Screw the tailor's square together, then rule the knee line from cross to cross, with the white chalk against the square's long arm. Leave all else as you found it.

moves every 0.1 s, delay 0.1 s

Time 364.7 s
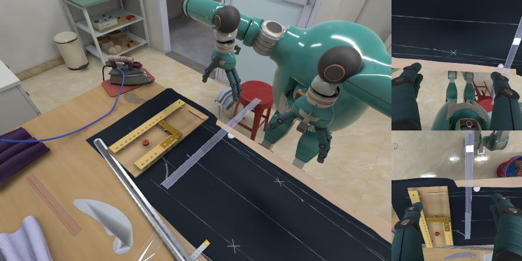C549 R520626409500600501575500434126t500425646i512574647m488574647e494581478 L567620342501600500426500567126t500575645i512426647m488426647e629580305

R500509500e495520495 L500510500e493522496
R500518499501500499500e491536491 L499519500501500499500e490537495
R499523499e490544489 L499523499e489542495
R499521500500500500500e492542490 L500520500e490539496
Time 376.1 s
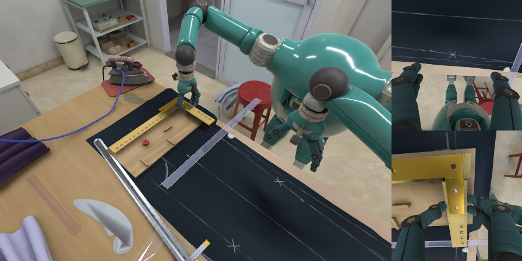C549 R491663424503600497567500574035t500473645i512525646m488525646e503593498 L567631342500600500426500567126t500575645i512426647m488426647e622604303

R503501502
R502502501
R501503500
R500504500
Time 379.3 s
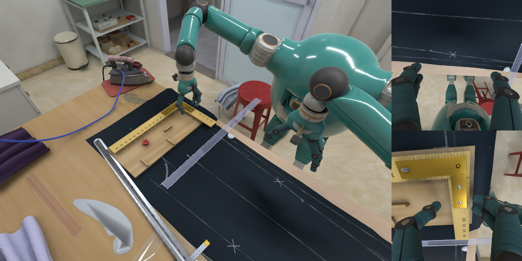C549 R488661421504600497567500574059t500461646i512537647m488537647e501593495 L567631342500600500426500567126t500575645i512426647m488426647e622604303

R468494464501499501500e480499462
R464496460500499501500e481498456
R462496458500498502500
R463498459501498502500
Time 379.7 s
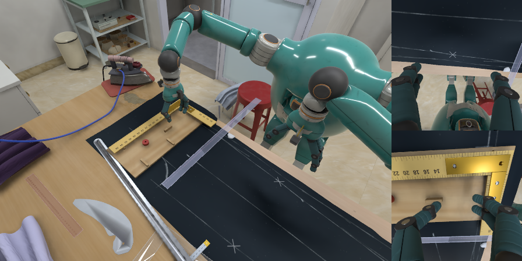C549 R473659404503600498566500575059t500461646i512537647m488537647e492593477 L567631342501600500426500567126t500575645i512426647m488426647e622604303

R464498460
R465499461500499501500
R465499462500499502500e495504451
R467499463501499502500e499505449
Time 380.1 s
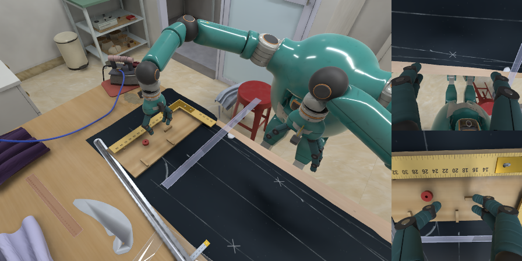C549 R457659387501600499564500577059t500461646i512537647m488537647e489595455 L567631342500600500426500567126t500575645i512426647m488426647e622604303

R474498471e502505459
R483500481500499501500e503504473
R491500492
R497500498
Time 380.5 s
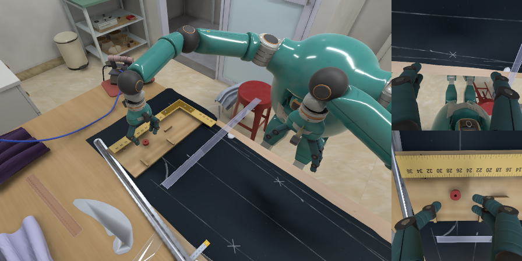C549 R449658378500600500563500577059t500461646i512537647m488537647e489597441 L567631342500600500426500567126t500575645i512426647m488426647e622604303

hold
R500500500
R500501500t500504500i500496500m500496500
R499505501t500512500i500488500m500488500
R498510501t500512500i500488500m500488500
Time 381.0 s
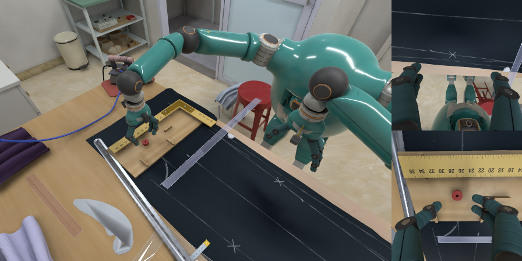C549 R449659378500600500563500577051t500465646i512533647m488533647e489597441 L567631342500600500426500567126t500575645i512426647m488426647e622604303

R498514501t500512500i500488500m500488500
R498516501t500513500i500488500m500488500
R498514501t500504500i500498500m500499500
R499510500t500505498i500496499m500496499
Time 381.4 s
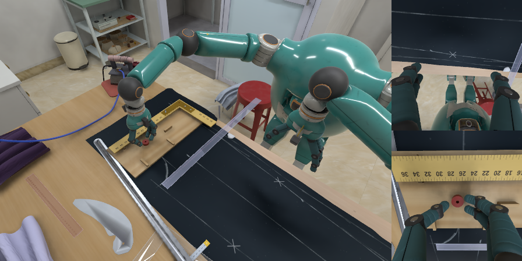C549 R448665379500600500563500577023t500480646i512520647m488520647e489600441 L567631342500600500426500567126t500575645i512426647m488426647e622604303

R500506500t500504500i500496500m500496500
Rt500505500i500495500
Ri500495500m500496500
Rt500503499i500498499m500498499
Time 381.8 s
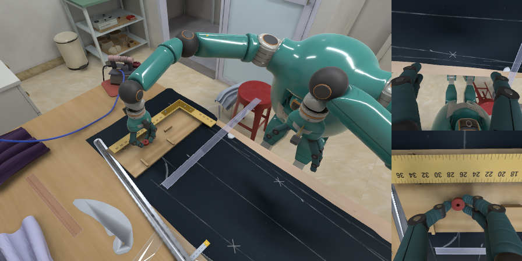C549 R448667379500600500563500577019t500482646i512518647m488518647e488601441 L567631342500600500426500567126t500575645i512426647m488426647e622604303

Rt500508496i500494497m500494497
Rt500512494i500491496m500491496
hold
Rt500512495i500490497m500491497
hold
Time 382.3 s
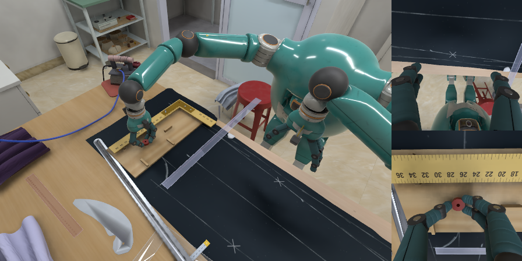C549 R448667379500600500563500577017t500484644i512518646m488517646e488601441 L567631342500600500426500567126t500575645i512426647m488426647e622604303

Rt500511496
hold
hold
hold
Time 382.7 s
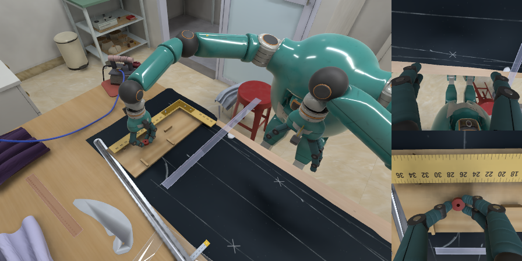C549 R448667379500600500563500577017t500484645i512518646m488517646e488601441 L567631342500600500426500567126t500575645i512426647m488426647e622604303

R500497500
R500492501
R501484502
R502479504
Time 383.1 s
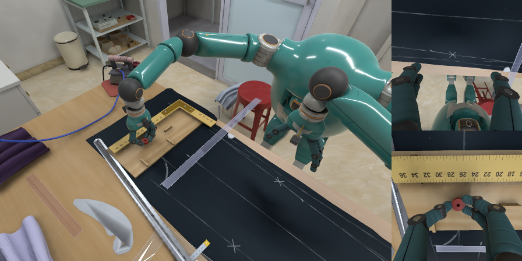C549 R448663379500600500563500577017t500483645i512517646m488517646e489599442 L567631342500600500426500567126t500575645i512426647m488426647e622604303

R505482512
R509487523
R513494535e501489543
R517498542
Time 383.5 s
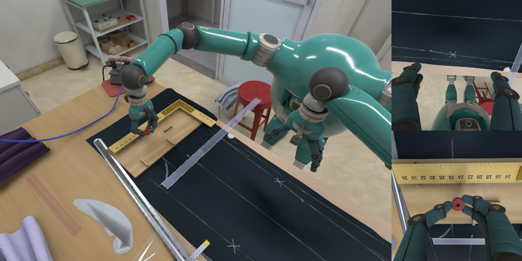C549 R452657388499600500563500577016t500483645i512517646m488517646e489595454 L567631342500600500426500567126t500575645i512426647m488426647e622604303

R518500544
R517501543500501500500
R516500542
R516500540
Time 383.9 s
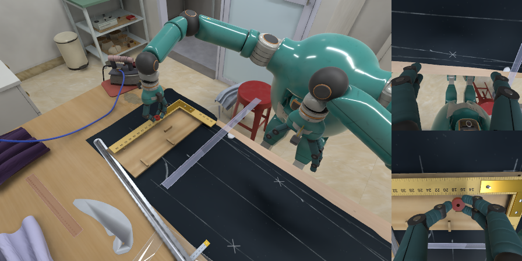C549 R460657407499600499564501577016t500483645i512517646m488517646e492594475 L567631342500600500426500567126t500575645i512426647m488426647e622604303

R514502535
R511504527
R506504516
R502503506
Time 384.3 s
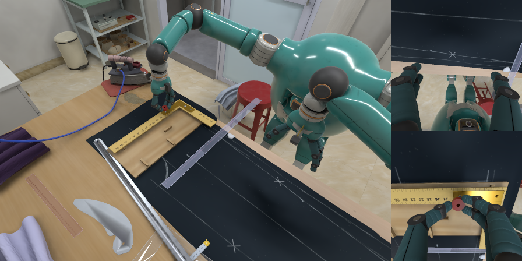C549 R465658419499600499564501577016t500483645i512517646m488517646e496594487 L567631342500600500426500567126t500575645i512426647m488426647e622604303

R500502501
R500501500501500500500
hold
hold
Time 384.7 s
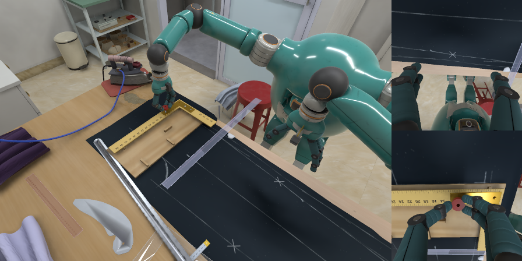C549 R465659420499600500564500577016t500483645i512517646m488517646e496594487 L567631342500600500426500567126t500575645i512426647m488426647e622604303

R499501500
R498502500
R499503500
R499504500
R500505499
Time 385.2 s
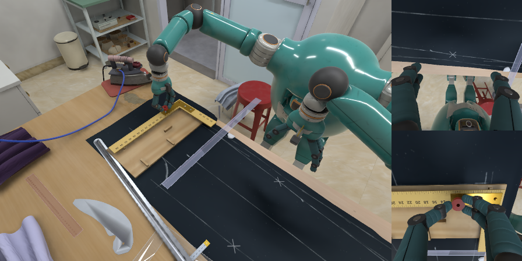C549 R464660420500600500564500577016t500483645i512517646m488517646e496594487 L567631342500600500426500567126t500575645i512426647m488426647e622604303

R500505499
R500504500
R500503500500504500500
R499502501500522500500
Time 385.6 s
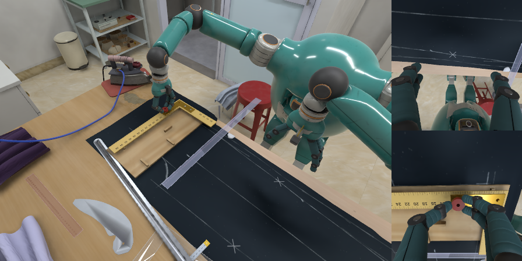C549 R464662419499600500565500576016t500484645i512517646m488517646e496594487 L567631342500600500426500567126t500575645i512426647m488426647e622604303

R499501501500542500500
R499500501499552499500
R499500501499553499500
R500500502500554500500
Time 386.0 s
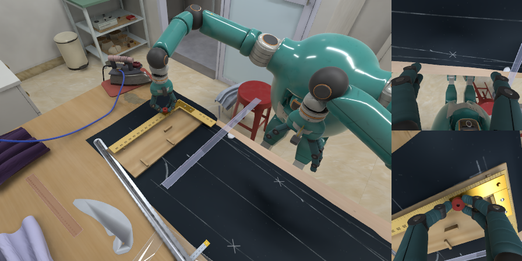C549 R464662420500600500597500525017t500483645i512517646m488517646e496594487 L567631342500600500426500567126t500575645i512426647m488426647e622604303

R500500502500554500500e501497500
R500500501500554499500
R500500501500553499500
R501500501500553499500
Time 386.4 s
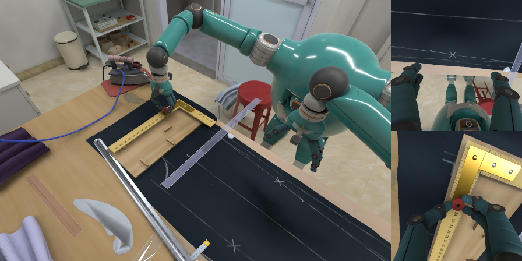C549 R464662420500600500585500447017t500483645i512517646m488517646e496594487 L567631342500600500426500567126t500575645i512426647m488426647e622604303

R501500501500554500500
R501500501500554500500
R501500501500554500500
R502500500500553499500
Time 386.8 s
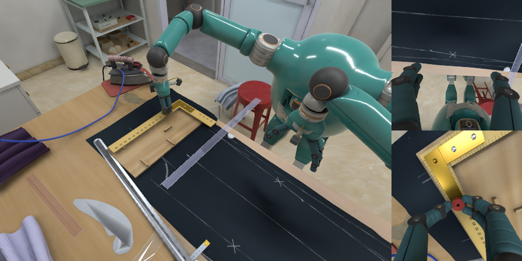C549 R464662421500600500521500402017t500483645i512517646m488517646e496594488 L567631342500600500426500567126t500575645i512426647m488426647e622604303

R502500500499553499500
R501500500499554500500
R501500499500554499500
R501500499500554499500e500497497
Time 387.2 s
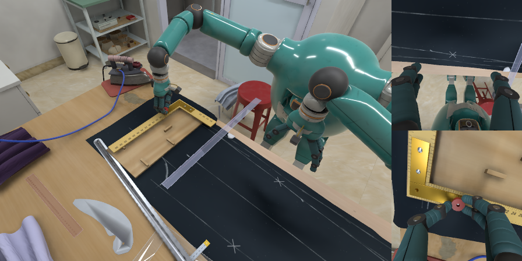C549 R465662421500600500445500417017t500483645i512517646m488517646e496594488 L567631342500600500426500567126t500575645i512426647m488426647e622604303

R501500499500554499500
R501500499500553500500
R501501499500554500500
R500500498500554499500
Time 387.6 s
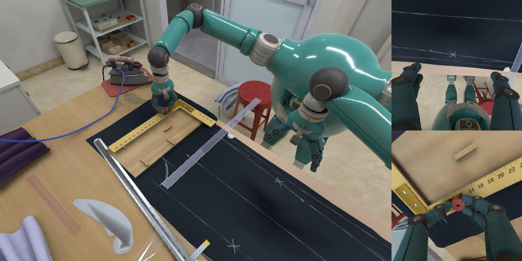C549 R465662420500600500402500482017t500483645i512517646m488517646e496594488 L567631342500600500426500567126t500575645i512426647m488426647e622604303

R500500498500554499500
R500500498500553500500
R500500499500554500500
R499500499499554499500
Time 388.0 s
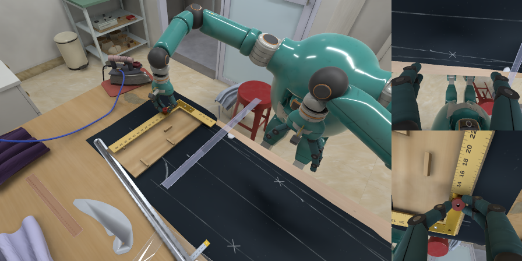C549 R465662420500600500419500558017t500483645i512517646m488517646e496594487 L567631342500600500426500567126t500575645i512426647m488426647e622604303

R499500499499554499500
R499500499500554500500e500497498
R499501499500550500500
R499500499500532500500
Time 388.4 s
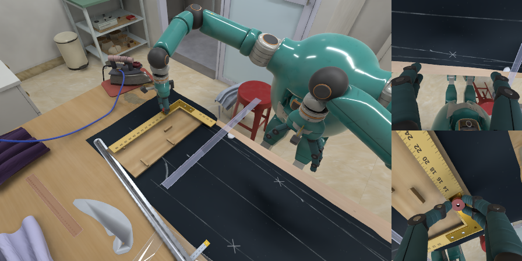C549 R465662419499600500485500599017t500483645i512517646m488517646e496593487 L567631342500600500426500567126t500575645i512426647m488426647e622604303

hold
hold
hold
Rt500506498i500495498m500496499 L496501505500496500500t500492500i500509500m500509500e498492502
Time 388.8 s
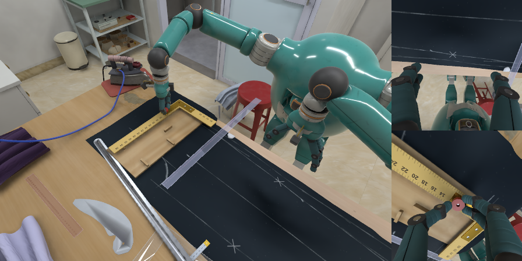C549 R465662419499600500504500600017t500483645i512517646m488517646e496593487 L567631342500600500426500567126t500575645i512426647m488426647e622604303

R500500500500499500500t500500499i500499500m500499500 L490503511501492500500t500488500i500512500m500512500e495486504
R500500501500493500500t500498500i500501500m500502500e500501500 L482505521503485500500t500489500i500511500m500511500e490478509
R500500500500483500500t500497500i500503500m500503500 L474508530504479500500t500491500i500511500m500511500e484473514
R500501500500466500500t500497500i500504500m500504500 L469509535504475501500t500493500i500511500m500511500e475482518
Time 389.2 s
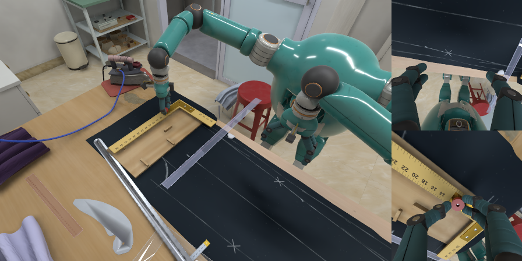C549 R465662419499600500496500600020t500481645i512518646m488518646e496594487 L561633349501600503415499553108t500563646i512438647m488438647e618595307

R500501500500451500500t500497500i500504500m500504500 L467510537504473501500t500494500i500511500m500511500e469495520
R500500501500444500500t500497500 L466511540505471501500t500494500i500511500m500511500e467501522
R500500501500443500500t500497500i500502500m500502500 L464511542505470501500t500494500i500504500m500504500e467501525
R500500501500443501500m500502500 L464511543505469501500t500493500i500504500m500504500
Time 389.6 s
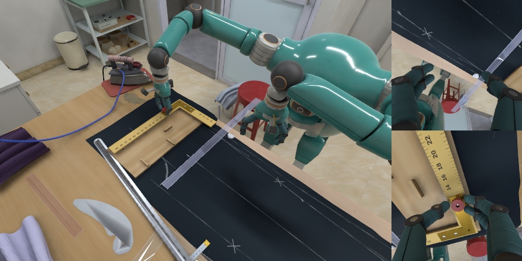C549 R465662419500600500431500572028t500477645i512522646m488522646e496593487 L547637366498600509401496515086t500555646i512451647m488451647e604593317

R501500501500443501500 L464511543505469501500t500492500i500503500m500503500
R500501501501443501500 L464511542505469501500t500496500i500507500m500507500
R500500501500443501500 L463511542505469501500t500500499i500502500m500502500
R500500501500443500500 L464511542505469501500t500498500
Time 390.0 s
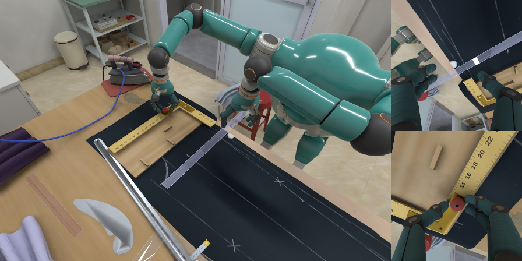C549 R465663420500600500400500496030t500476645i512523647m488523646e496594487 L531642385492599513405497468075t500548646i512456647m488456647e590594331

R500500500500442500500 L465511542505470502500t500491499i500506499m500506499
R499500500500443501500 L470512536504474502500t500498500i500499500m500499500
R499500500500443501500 L475513529504479501500i500498500m500498500
R499500500501443501500e501497499 L483515520503486501500t500503500
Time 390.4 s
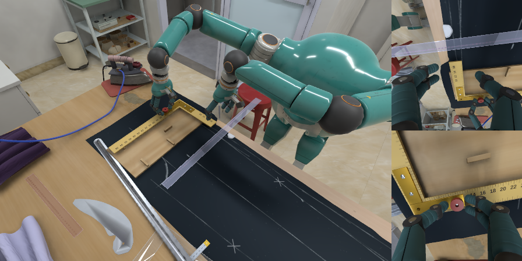C549 R465662420500600499438499422030t500476645i512523647m488523646e496594488 L516647401485598515426499432069t500544645i512458647m488458647e581596346

R499500500501443501500 L490516512501491501500
R500499499500443500500 L495512505
R500501500500443500500 L499508502501499500500
R499501500500443501500
